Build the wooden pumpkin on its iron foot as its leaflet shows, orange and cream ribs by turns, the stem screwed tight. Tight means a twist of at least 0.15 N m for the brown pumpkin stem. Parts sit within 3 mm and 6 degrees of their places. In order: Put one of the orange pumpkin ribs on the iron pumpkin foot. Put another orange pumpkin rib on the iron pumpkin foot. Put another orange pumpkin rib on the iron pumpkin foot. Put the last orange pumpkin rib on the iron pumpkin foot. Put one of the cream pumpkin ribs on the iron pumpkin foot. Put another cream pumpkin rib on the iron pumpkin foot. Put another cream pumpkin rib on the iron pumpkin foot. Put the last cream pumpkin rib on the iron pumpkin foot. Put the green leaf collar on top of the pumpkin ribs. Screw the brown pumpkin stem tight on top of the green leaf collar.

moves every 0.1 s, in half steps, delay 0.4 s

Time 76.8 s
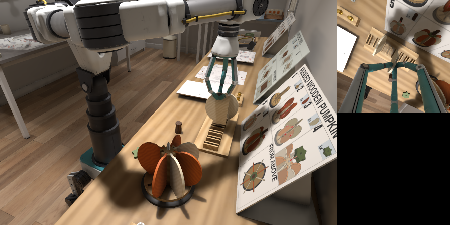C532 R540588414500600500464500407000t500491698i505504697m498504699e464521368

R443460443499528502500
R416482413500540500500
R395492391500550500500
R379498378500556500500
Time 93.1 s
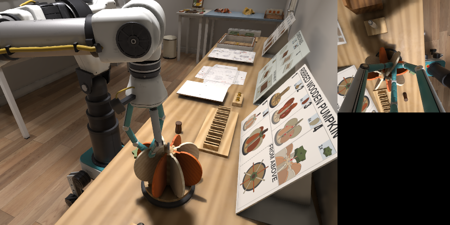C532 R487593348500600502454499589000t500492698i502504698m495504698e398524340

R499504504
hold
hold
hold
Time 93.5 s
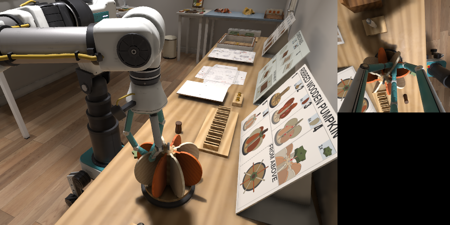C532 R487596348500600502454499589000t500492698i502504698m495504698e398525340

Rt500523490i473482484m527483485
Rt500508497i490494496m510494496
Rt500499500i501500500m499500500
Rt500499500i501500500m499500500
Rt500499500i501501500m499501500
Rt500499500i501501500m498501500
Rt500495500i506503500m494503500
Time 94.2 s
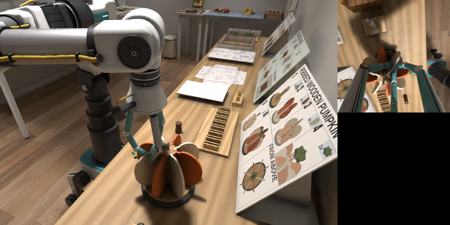C532 R487596348501600502454499589001t500491698i502505698m495504698e398526340

Rt500492500i509503500m490504501
Rt500494501i508502500m488505502
Rt500498501i505501500m487506503
Rm488507503
R500498506t500501500
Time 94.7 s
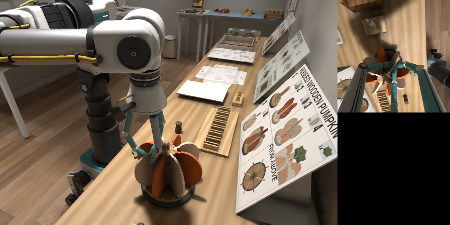C532 R487596348500600502454499589008t500487698i507507699m494505697e398526340

R500494508t500497500i504502500m488508503
R499482510m487509503
R499464510m487510503
R499440510m487510503
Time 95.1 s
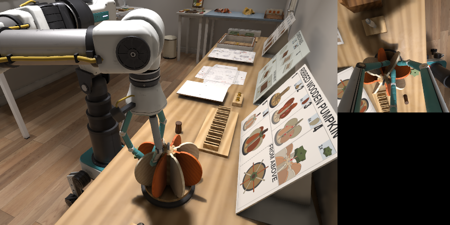C532 R487596348501600502454499589022t500481699i515509699m486506698e398526340

R498426514498496499500m490509502
R492430531498490499500
R481452555498480499500t500496500i504502500m501499499
R467494591498466501500t500495500m504497498
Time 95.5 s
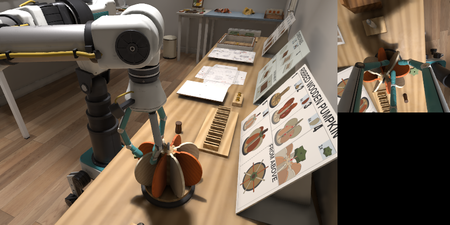C532 R487594348501600502454499589030t500478699i518511699m481509699e398525340

R458534623498454501500i504502500m505496499e480508499
R451586642498446501500t500494500i506503500m499500499e484518498
R451622642500446500500t500497500i503502500m499500500
R458638617500456500500t500493500i506504500m494503500
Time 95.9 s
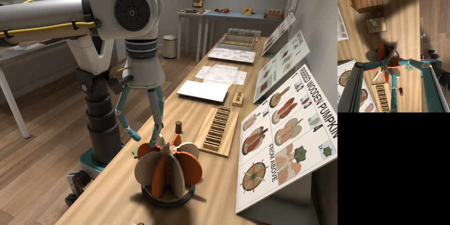C532 R485584354501600501448500586041t500476700i521512699m473516701e398523341

R470634587502468501500m495503500
R482608551502482501500t500496500i504502500
R491578527
R495546509
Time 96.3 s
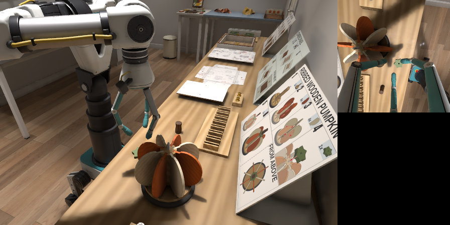C532 R478597375500600499426501567047t500470700i526515699m474515699e396524340

R497522503
hold
hold
hold
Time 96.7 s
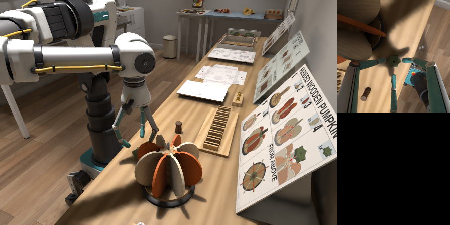C532 R475615383500600500419500559058t500465700i530518699m469518699e398530340

R501500504
R501506504
R501514504500498500500
R501524502
R499530502
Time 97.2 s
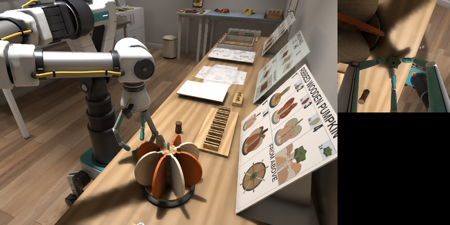C532 R474617383500600500419500559058t500465700i530518699m469518699e398532340

R500534500t500503500i498499500m502499500
R501532498t500505500i496497500m504498500
R501524496t500505500
R501514496t500505500i496498500m504497500
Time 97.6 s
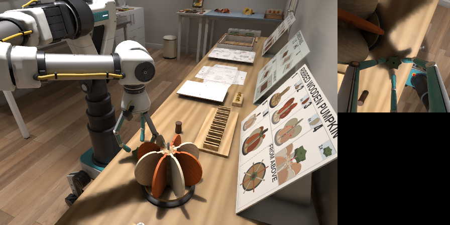C532 R475619384501600500419501558058t500466700i530518699m469518699e399532340

Rt500505500i496498500m504497500
Rt500505500i496498500m504497500
Rt500501500i500499500m501500500
R499502498501502502500t500505498i493496498m508495498
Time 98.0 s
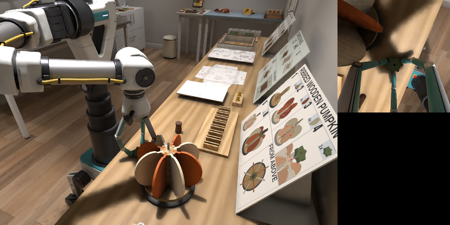C532 R475623384501600498418502557048t500472700i527516699m472516699e399534340

Rt500510497i486492496m515492496
Rt500513495i482489494m519489494
R501496498t500512496e496492499
R501486498
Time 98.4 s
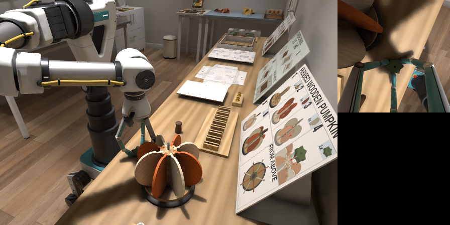C532 R475624384501600499418501558043t500477700i525515700m474515700e399534340

R501458498
R501420498
R500380500
R499348502
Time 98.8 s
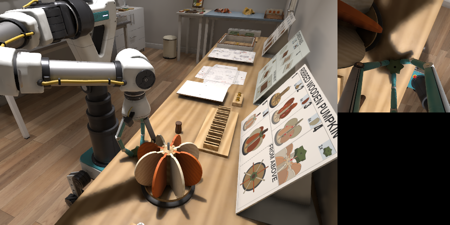C532 R474624384501600499418501558040t500478699i524515699m475515699e399534340

R501334504e489450503
R501334502e495448505
R505358497499492502500e499454504
R512392487499480502500
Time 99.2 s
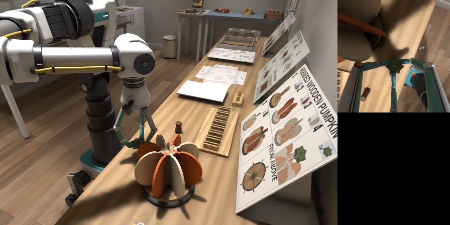C532 R475611383501600499419501558040t500478699i524514699m475515699e398530340

R525432469499458502500
R538464450499434502500
R554484432500414500500
R563494420500400500500i482491495m518490495
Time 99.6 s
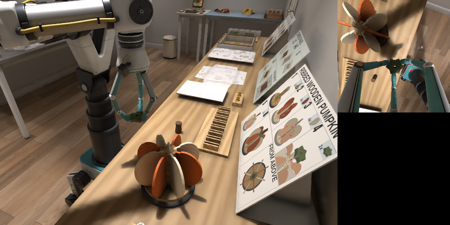C532 R475589383501600500418501558040t500478699i524514699m475515699e397522340

R567498412500392500500e531502500
R568498411498388499500e532502503
R564498416499392498500e534496503
R558498424499404498500e534502503
